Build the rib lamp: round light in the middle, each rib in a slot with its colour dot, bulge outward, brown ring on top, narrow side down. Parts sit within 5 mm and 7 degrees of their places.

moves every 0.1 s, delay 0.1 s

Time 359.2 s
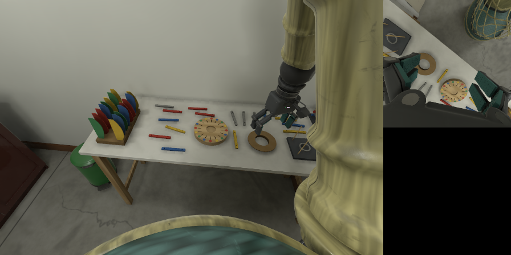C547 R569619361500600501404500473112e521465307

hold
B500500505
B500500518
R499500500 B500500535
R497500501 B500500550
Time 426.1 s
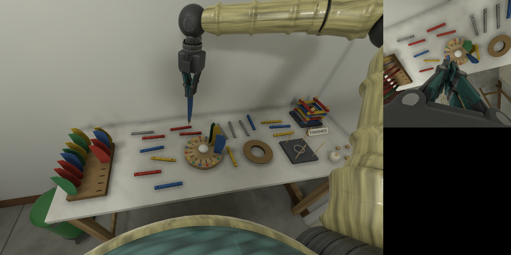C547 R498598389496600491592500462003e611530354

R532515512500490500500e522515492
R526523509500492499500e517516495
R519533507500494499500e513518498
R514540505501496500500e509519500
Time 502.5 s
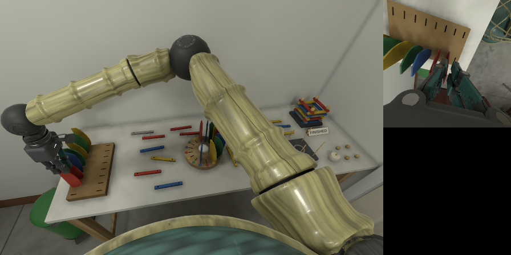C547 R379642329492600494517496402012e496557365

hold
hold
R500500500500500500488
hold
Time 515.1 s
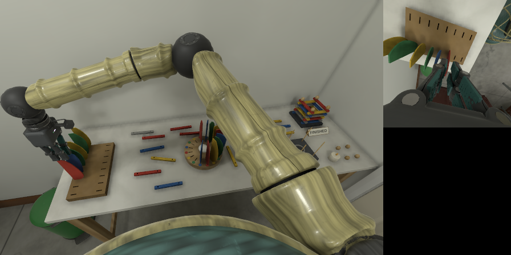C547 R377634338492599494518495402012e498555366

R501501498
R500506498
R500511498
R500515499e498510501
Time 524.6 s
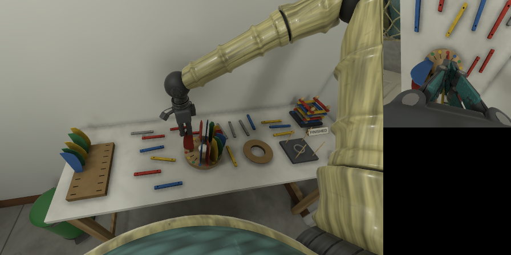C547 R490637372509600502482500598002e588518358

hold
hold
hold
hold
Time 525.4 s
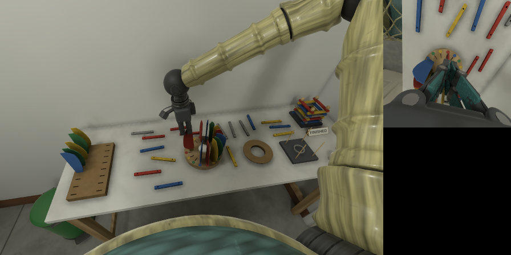C547 R490636372509600502483500598002e588518358

hold
hold
hold
hold
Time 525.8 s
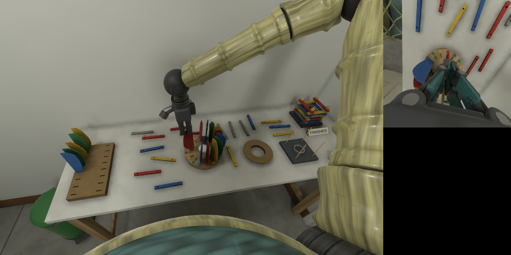C547 R490636372509600502483500598002e588518358

R497503499
R496505499
R497505500
hold
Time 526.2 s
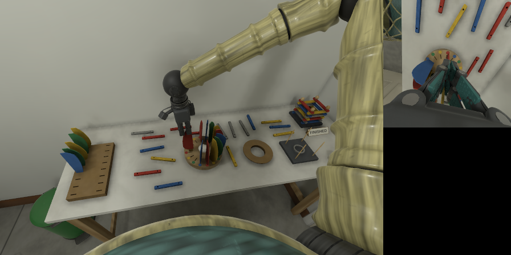C547 R489637372509600502483500598002e587518359

R500502499
R500502499
R499503499
R499503500
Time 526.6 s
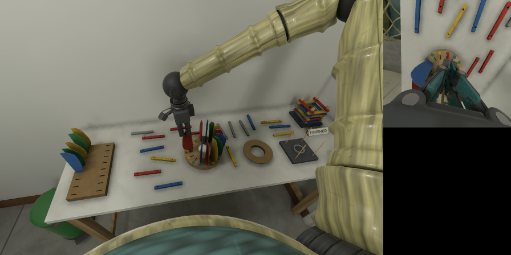C547 R489639372509600502483500598002e586518359

R500504500
R500504500
R500504500
R500503500
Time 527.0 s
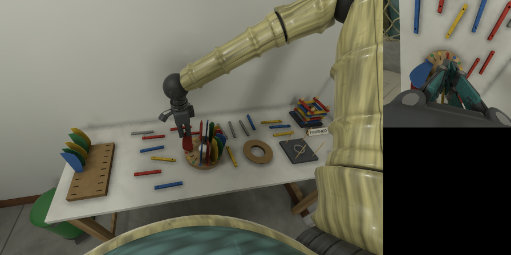C547 R489640372508600502483500598002e586519360

hold
hold
hold
R500500500500500499500
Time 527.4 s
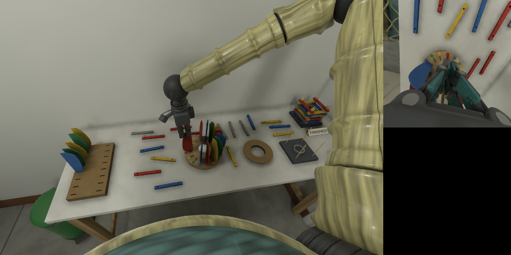C547 R489641372508600502483500598002e585519360

hold
R500501499
R500503499e500504502
R500505500
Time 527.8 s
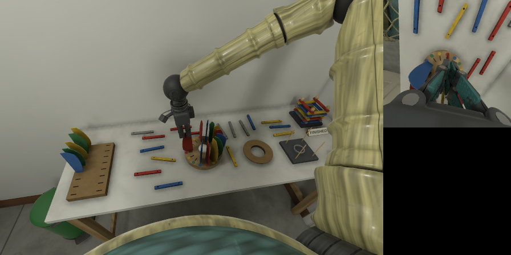C547 R489641372509600502483500598002e585520360

R500506500
R500507500
R500508500
R500509500
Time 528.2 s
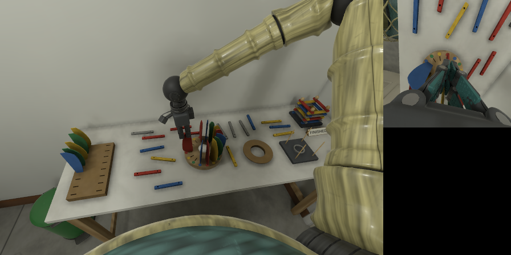C547 R488642372509600502483500598002e585521361

hold
hold
hold
hold
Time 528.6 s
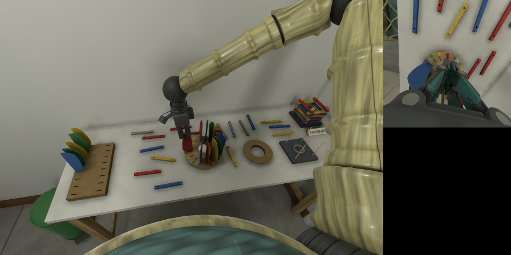C547 R488642372509600502482500598002e584520361

hold
R500506500
R500503500
R501501500500500501500
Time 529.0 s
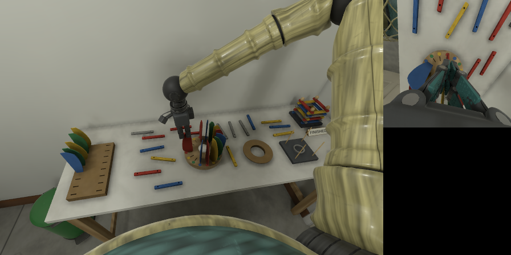C547 R488642372509600502482500598002e585520361

R503500500500500502500
R504499500499500503500
R504499500499500503500
R503499500500500503500
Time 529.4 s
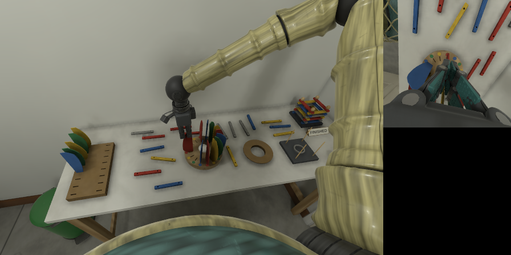C547 R490642372505600501482500598002e589521359

R502500500500500502500
R501501500
R500502500
R500503500e503505502
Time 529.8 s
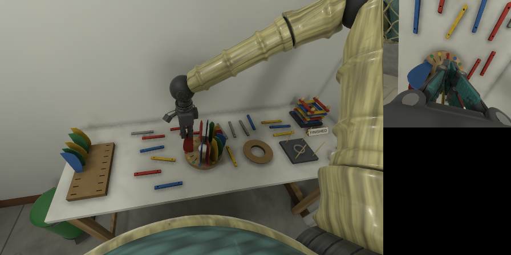C547 R491642372503600501482500598002e591522359

R500503500e502506502
R500503500e501503501
R499503500e499501501
R499502500500500500500e499500501
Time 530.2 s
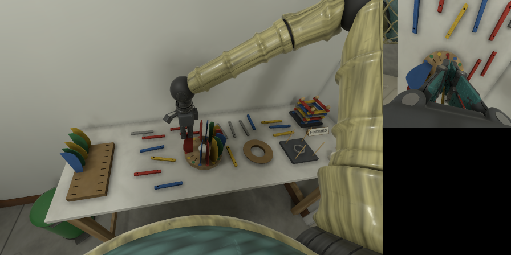C547 R491643372503600501482500598002e592523359

hold
hold
hold
R500502500500500501510
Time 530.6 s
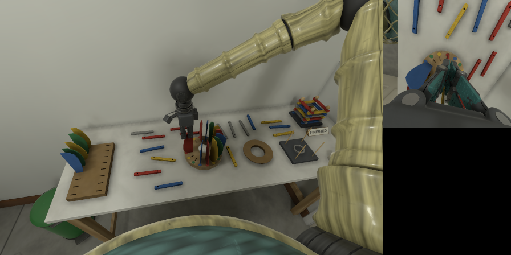C547 R491643372503600501482500598002e591523360

R500502500500500501506
hold
R500501500500500500500
hold
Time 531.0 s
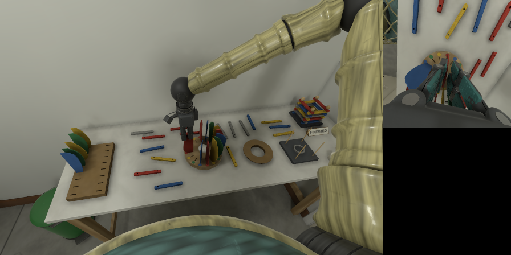C547 R491644372502600501482500598012e592524360

R499499499
hold
hold
R500500500
